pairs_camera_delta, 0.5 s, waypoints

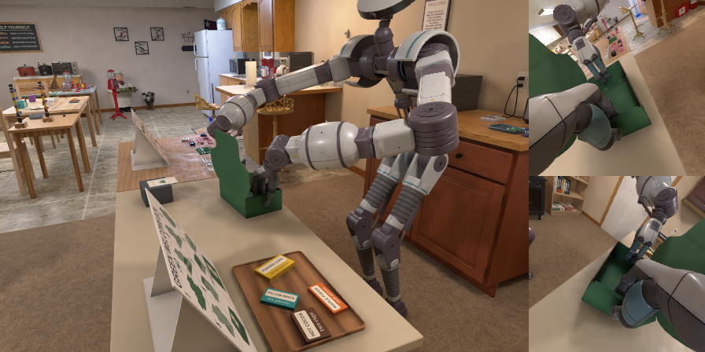R -115 23 1481, 4 95 31, 48 25 -84, 9, tips 22 45 152, 30 74 153, 6 75 153. L 4 93 1286, 1 94 34, 58 27 -77, 4, tips 20 -51 150, 29 -73 154, 6 -77 153. Base. Camera 586, -2 -94 -35

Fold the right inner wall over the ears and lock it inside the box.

R: position x=-2 y=+8 z=+3 rotation rx=+2.1 ry=-0.5 rz=+1.1 grip=-8 thumb thumb_x=+3 thumb_y=+26 thumb_z=-11 index index_x=+0 index_y=-13 index_z=-5 middle middle_x=+0 middle_y=-3 middle_z=-1 | L: position x=+2 y=+2 z=+1 rotation rx=+0.5 ry=+0.1 rz=+0.0 grip=+4 thumb thumb_x=+0 thumb_y=+3 thumb_z=+0 index index_x=+0 index_y=-2 index_z=+0 middle middle_x=+0 middle_y=-2 middle_z=+0 | base forward=+0 left=+0 turn_left=+0.0
